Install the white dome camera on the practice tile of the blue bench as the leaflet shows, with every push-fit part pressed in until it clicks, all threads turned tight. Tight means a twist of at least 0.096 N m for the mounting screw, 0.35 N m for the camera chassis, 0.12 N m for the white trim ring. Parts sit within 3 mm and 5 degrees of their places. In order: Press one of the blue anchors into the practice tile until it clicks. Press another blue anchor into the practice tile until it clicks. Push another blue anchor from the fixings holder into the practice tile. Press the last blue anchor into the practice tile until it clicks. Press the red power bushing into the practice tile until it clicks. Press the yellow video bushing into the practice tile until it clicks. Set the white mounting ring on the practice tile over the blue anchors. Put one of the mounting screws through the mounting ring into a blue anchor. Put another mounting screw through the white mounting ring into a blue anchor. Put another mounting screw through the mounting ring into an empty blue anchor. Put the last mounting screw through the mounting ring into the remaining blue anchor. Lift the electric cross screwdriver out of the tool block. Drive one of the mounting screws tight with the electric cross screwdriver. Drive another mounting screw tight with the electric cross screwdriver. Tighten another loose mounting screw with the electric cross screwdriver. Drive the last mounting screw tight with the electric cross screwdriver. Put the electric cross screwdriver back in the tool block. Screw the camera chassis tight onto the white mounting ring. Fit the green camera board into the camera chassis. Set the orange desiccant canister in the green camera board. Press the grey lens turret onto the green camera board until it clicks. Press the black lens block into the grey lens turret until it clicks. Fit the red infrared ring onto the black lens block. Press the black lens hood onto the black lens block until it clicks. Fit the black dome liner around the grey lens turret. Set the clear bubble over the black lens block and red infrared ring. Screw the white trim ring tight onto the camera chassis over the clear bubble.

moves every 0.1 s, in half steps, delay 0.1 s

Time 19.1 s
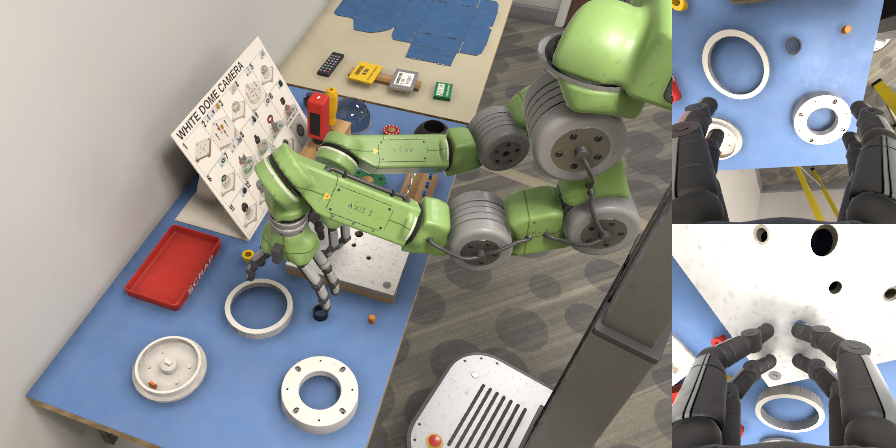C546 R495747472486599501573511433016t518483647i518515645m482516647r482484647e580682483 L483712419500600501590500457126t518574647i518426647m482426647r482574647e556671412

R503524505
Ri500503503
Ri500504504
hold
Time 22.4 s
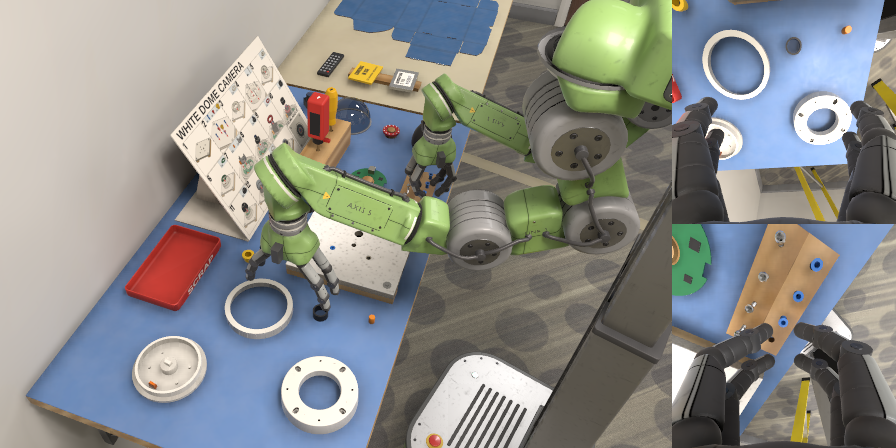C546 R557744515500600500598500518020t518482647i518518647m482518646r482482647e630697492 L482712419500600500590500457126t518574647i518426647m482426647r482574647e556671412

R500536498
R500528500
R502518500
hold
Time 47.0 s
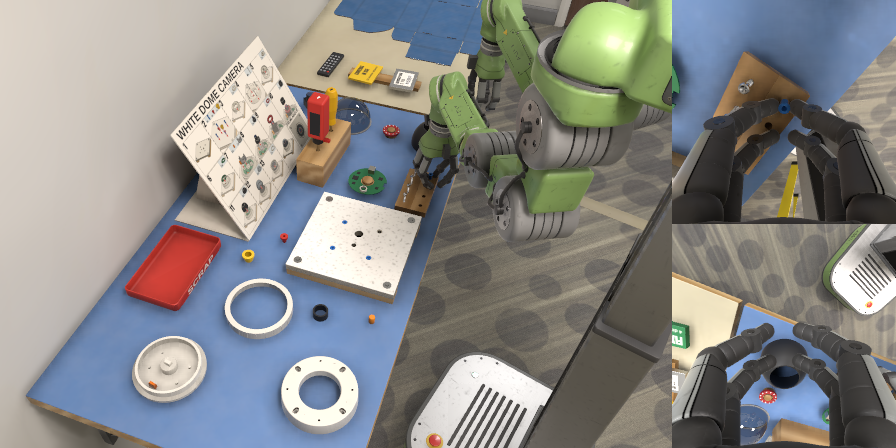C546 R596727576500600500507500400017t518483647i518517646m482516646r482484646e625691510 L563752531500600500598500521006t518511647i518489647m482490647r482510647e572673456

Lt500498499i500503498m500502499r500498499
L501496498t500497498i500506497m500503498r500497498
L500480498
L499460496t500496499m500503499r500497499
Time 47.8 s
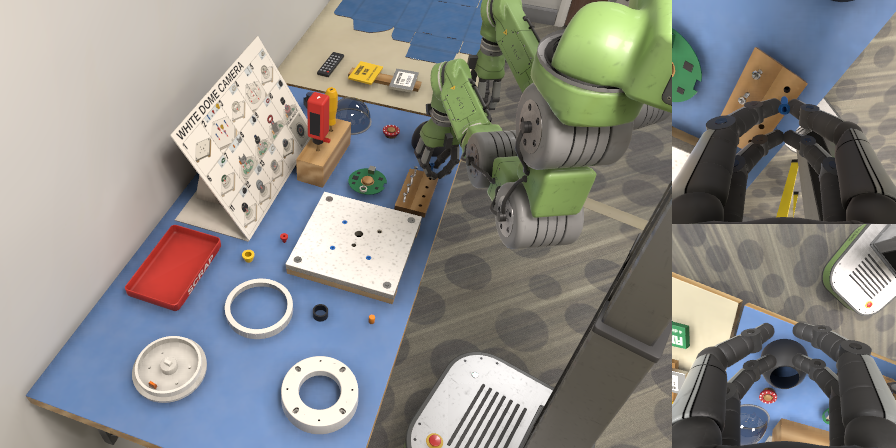C546 R596727577500600499507499400017t518483647i518517646m482516646r482484646e625691510 L563739528500600501598500521004t518510647i518490647m482494646r482507646e572669449

L473470404e499508416
L468486399e501512416
L460494400e502512419
L452496407e502516428
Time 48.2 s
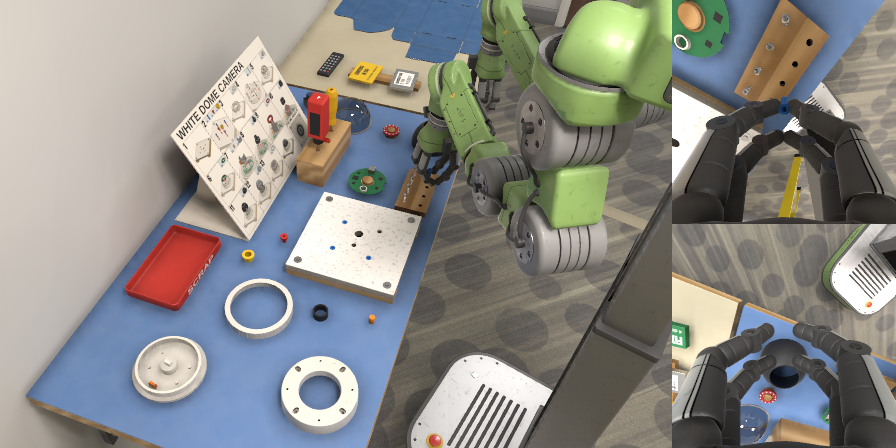C546 R596727576500600499507500400017t518483647i518517646m482516646r482484646e625691510 L556733506500600501598500521004t518510647i518490647m482494646r482507646e572672430

L439496414e500514440
L428498422e499510453
L422500430e499506467
L419504435e497506478
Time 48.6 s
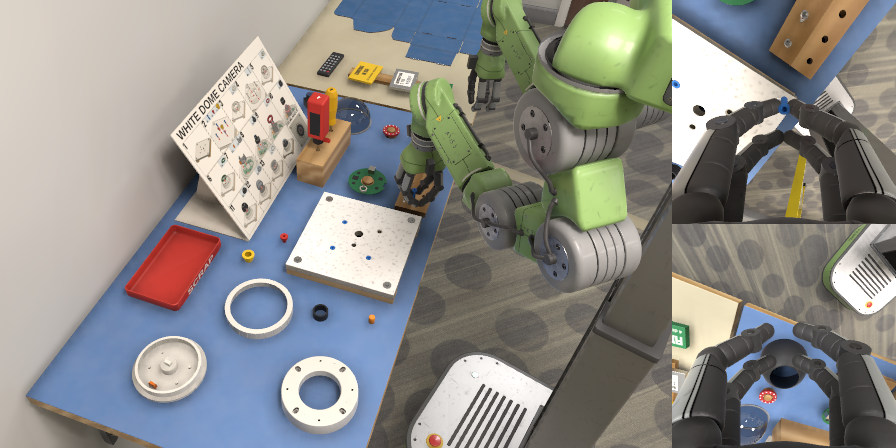C546 R596727576500600500507500400017t518483647i518517646m482516646r482484646e625691510 L544733492500600501598500521004t518510647i518490647m482494646r482507646e573674420

Re500498500 L428514445e495512487
L441526456
L465530471
L484528485
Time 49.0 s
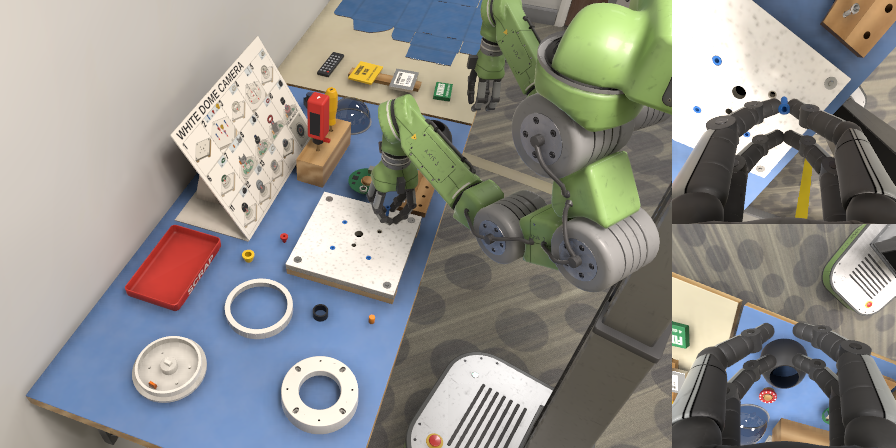C546 R596727576500600500507500400017t518483647i518517646m482516646r482484646e625691510 L530736482501600500598499521004t518510647i518490647m482494646r482507646e572676417

L497520495
L499512496
L500506498
L500504498
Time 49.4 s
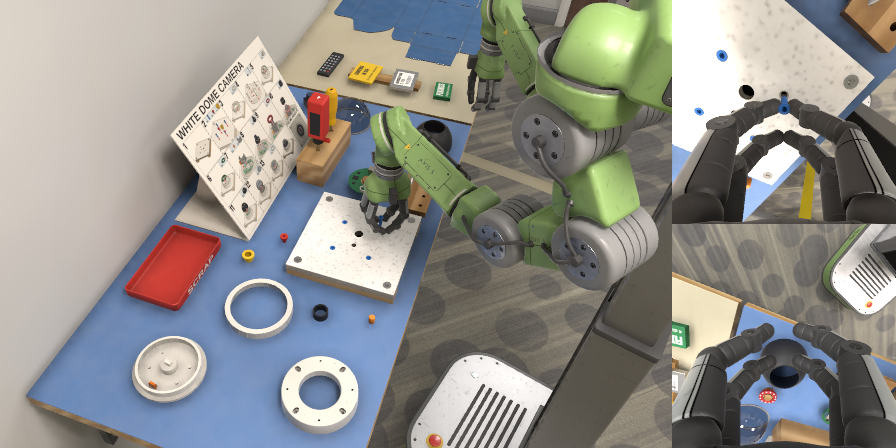C546 R596727576500600500507500400017t518483647i518517646m482516646r482484646e625691510 L528740481500600500598500521004t518510647i518490647m482494646r482507646e572678417

hold
hold
hold
L501504498
L501508498498500499500
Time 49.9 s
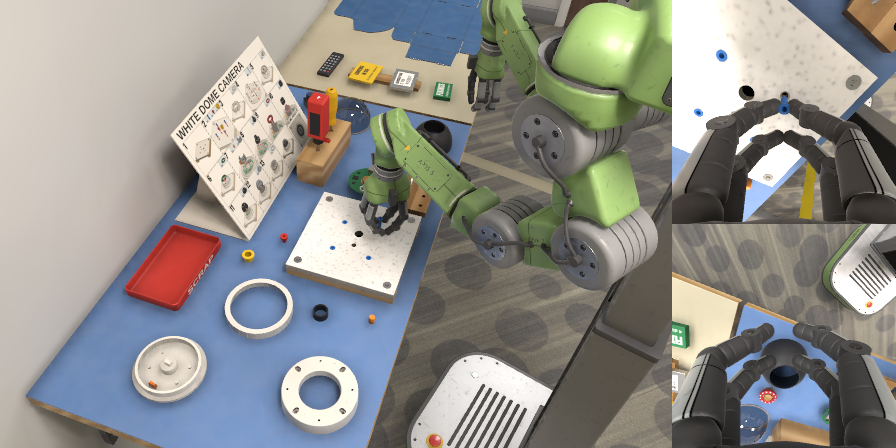C546 R596727576500600500507500400017t518483647i518517646m482516646r482484646e625691510 L528741481500600500598500521004t518510647i518490647m482494646r482507646e572678417

L501512498
L501514498
L501518496
L501516498
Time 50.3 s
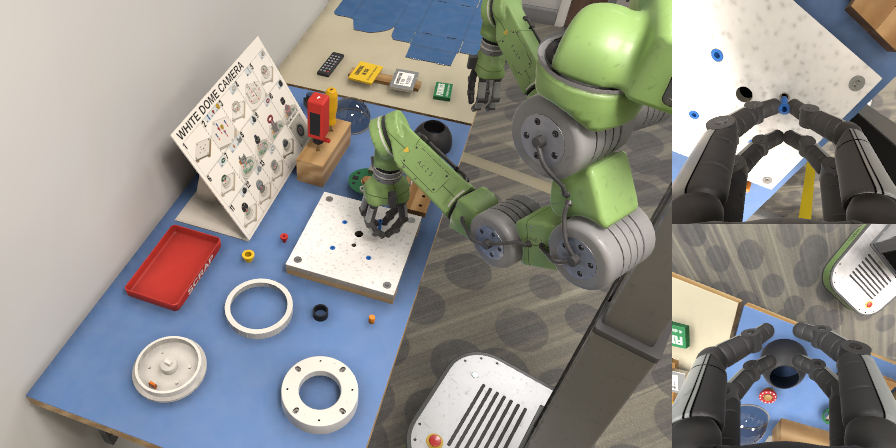C546 R596727576500600500507500400017t518483647i518517646m482516646r482484646e625691510 L528744481501600499598500521004t518510647i518490647m482494646r482507646e571679418

L501514498
L501512498
hold
hold
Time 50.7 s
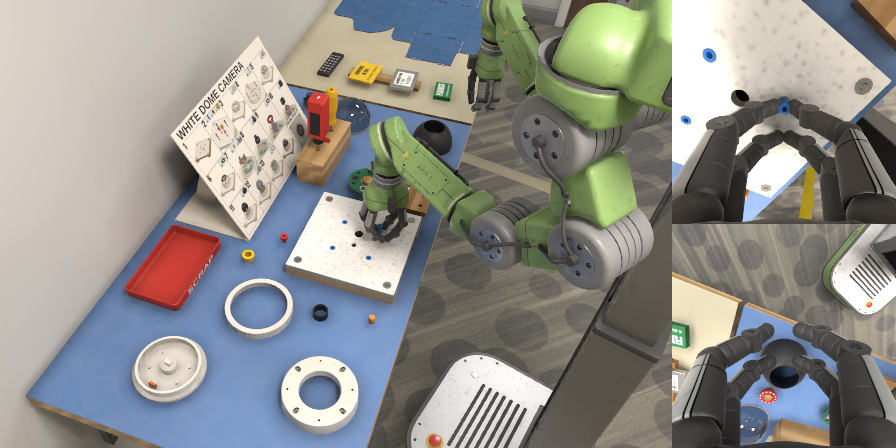C546 R596727576500600500507500400017t518483647i518517646m482516646r482484646e625691510 L529747481501600499598500521004t518510647i518490647m482494646r482507646e571680418

hold
Lt500498499i500503499m500502499r500499499
Lt500501500i500501500m500501500r500499500
Li500499500m500499500r500501500
Lt500502500i500498500m500498500r500502500
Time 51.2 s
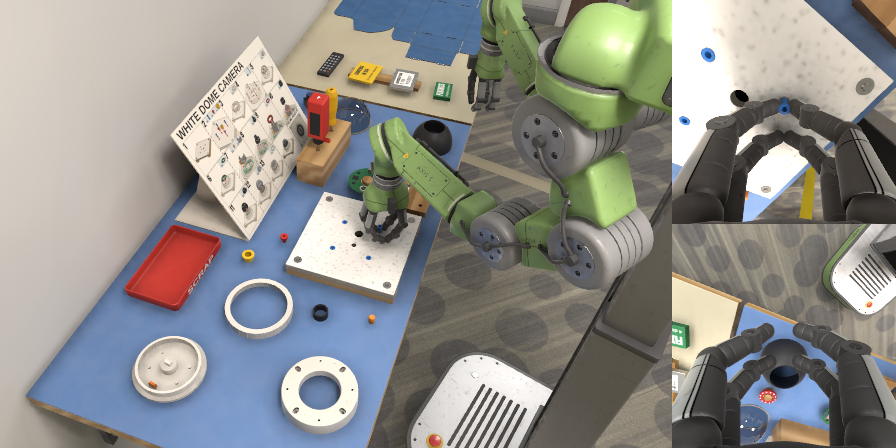C546 R596727576500600500507500400017t518483647i518517646m482516646r482484646e625691510 L529747481501600499598500521006t518511647i518489647m482493647r482507646e571680418

Lt500502500i500497500m500497500r500503500
Lt500503500i500497500m500497500r500503500
Lt500505500i500495500m500492500r500507500
hold
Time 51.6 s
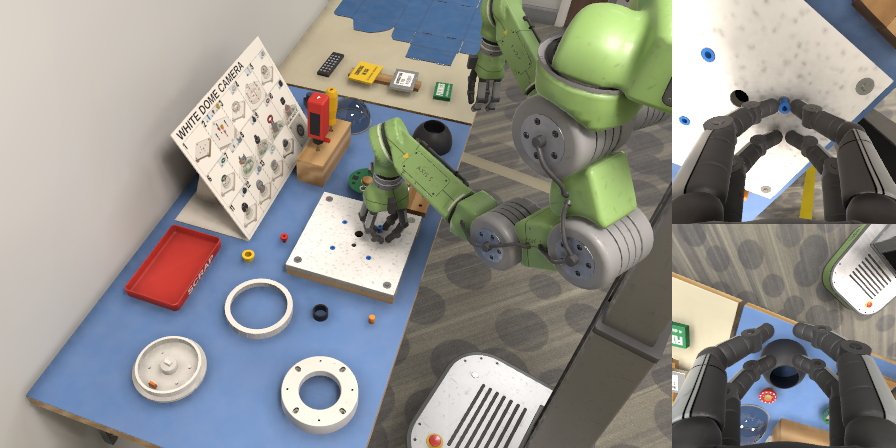C546 R596727576500600500507500400017t518483647i518517646m482516646r482484646e625691510 L529747481501600499598500521011t518514647i518487647m482490647r482510646e571680418

Lm500494500r500505500
Lt500500499
L502496500500500498500
L504492501499500494500r500501500
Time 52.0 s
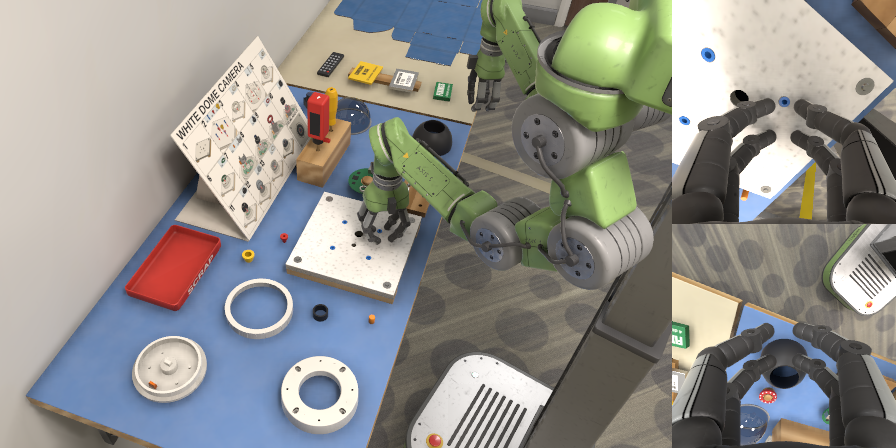C546 R596727576500600500507500400017t518483647i518517646m482516646r482484646e625691510 L529747481501600499598500521017t518517647i518483647m482484647r482516646e571679418

L511492502496500491500
L517496502492500485500
L515502503494500485500
L511508504495500489500
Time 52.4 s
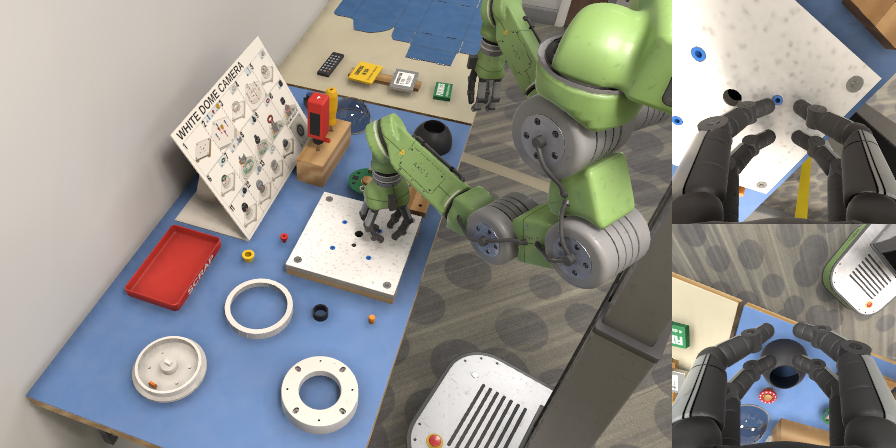C546 R596727576500600500507500400017t518483647i518517646m482516646r482484646e625691510 L531746482510599495597492521017t518516646i518483647m482484647r482516646e569678422

L506514501
L504516499
L503520497
L505522497
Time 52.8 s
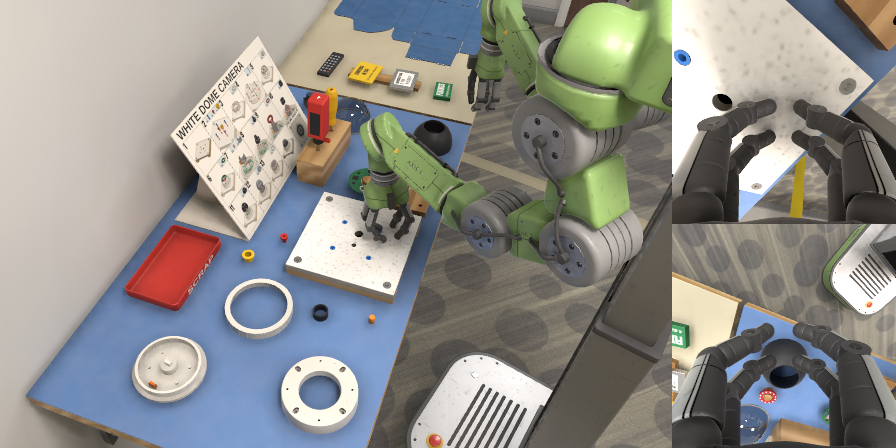C546 R596727576500600500507500400017t518483647i518517646m482516646r482484646e625691510 L532747482511599494597490521015t518516646i518485645m482484647r482516646e568678423

L505522497
Li500496503
Li500495504
Lm500499501
Lt500500501i500494505
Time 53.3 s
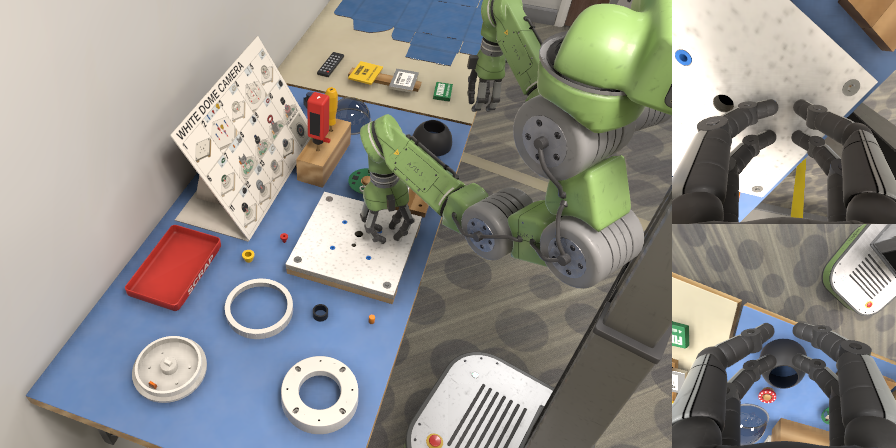C546 R596727576500600500507500400017t518483647i518517646m482516646r482484646e625691510 L531748482510599495597491521014t518516646i518486644m482484646r482516646e568678423

L501504498t500508501i500486505m500491501r500507500
L493476497500500498500t500509500i500484505m500490501
L473458498500502500500t500506500i500482504m500492500
L449454502502506501500i500492501m500498500
L442468499502522501500t500499500i500502498
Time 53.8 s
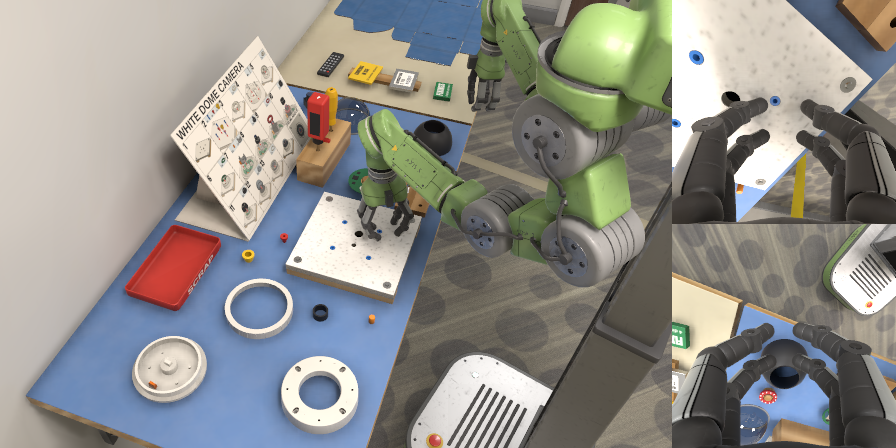C546 R596727577500600500507500400017t518483647i518517646m482516646r482484646e625691510 L526741483510599495598491520037t518524647i518471649m482476647r482523646e566676424

L451482499502544501500i500506498
L455492500504560501500m500501500
L451496499504564501500i500503499
L441496501505566503500
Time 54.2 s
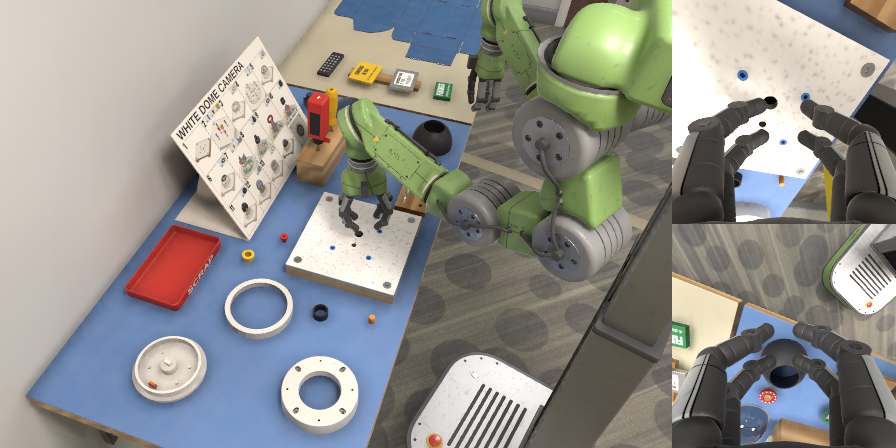C546 R596727576500600500507500400017t518483647i518517646m482516646r482484646e625691510 L517739483509599495599491488032t518523647i518476647m482477647r482523646e561676428

L433496501505566503500
L424496501505564503500
L420498500507564503500
L420498502507566503500
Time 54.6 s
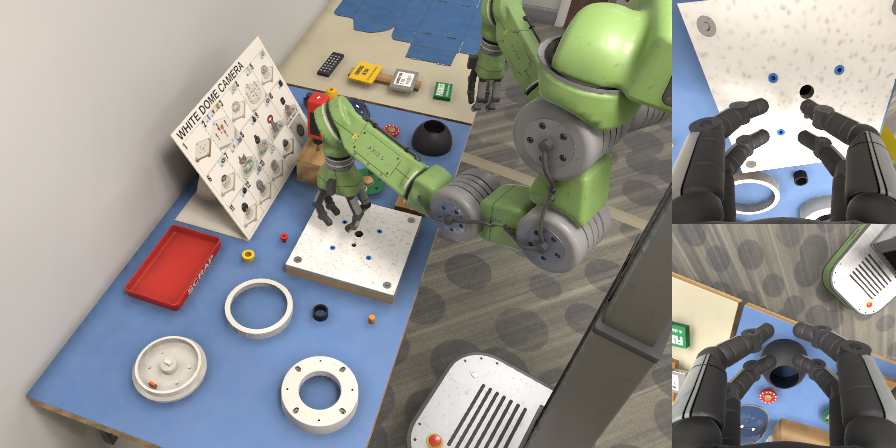C546 R596727576500600500507500400017t518483647i518517646m482516646r482484646e625691510 L502738484505600494583493445031t518523647i518477647m482477647r482523646e553677433

L422498502507566503500
L428498500505564503500
L438500500505564503500
L449502500507566503500
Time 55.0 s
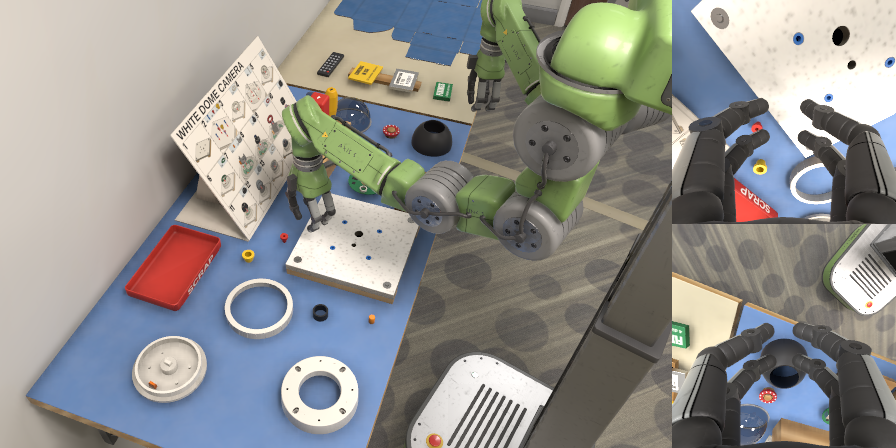C546 R596727576500600500507500400017t518483647i518517646m482516646r482484646e625691510 L486738484503600497549496413030t518523647i518477647m482477647r482523646e543677437

L457504500507566503500
L455510500505552503500
L445518501503530503500
L447528500
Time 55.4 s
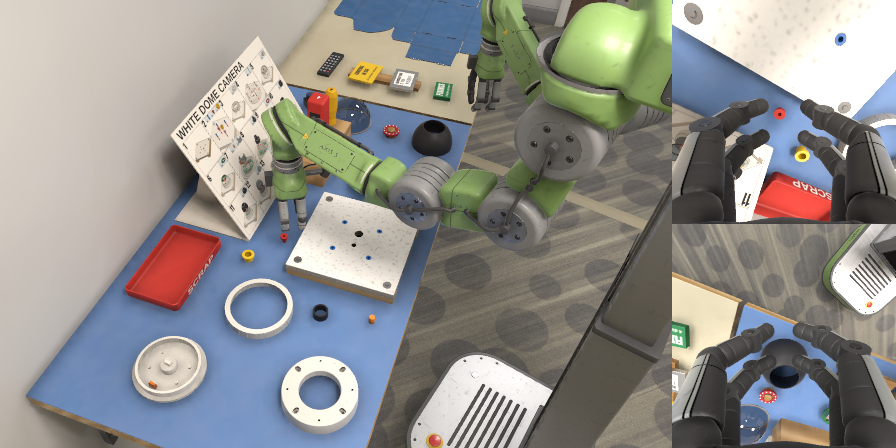C546 R596727576500600500507500400017t518483647i518517646m482516646r482484646e625691510 L474741485501600500509500400030t518523647i518477647m482477647r482523646e536676440

L465536500
L485532499500500502500
L498516499
hold
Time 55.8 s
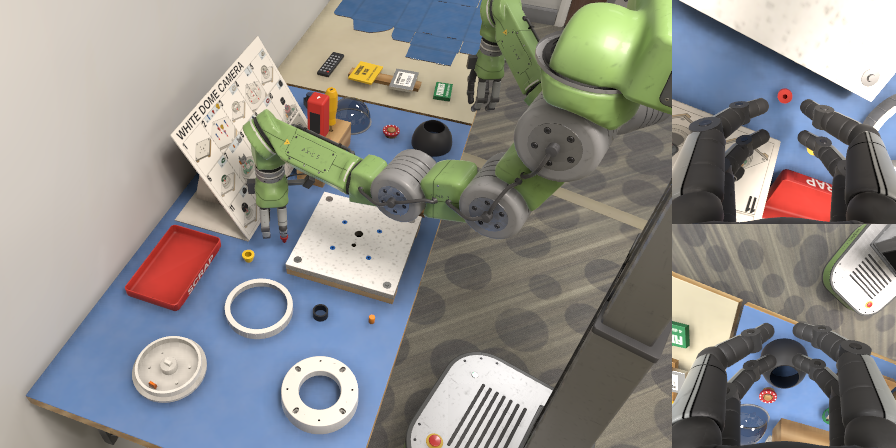C546 R595727576500600500507500400017t518483647i518517646m482516646r482484646e625691510 L469747485501600500508499400030t518523647i518477647m482477647r482523646e532675441

hold
R501498498
hold
hold
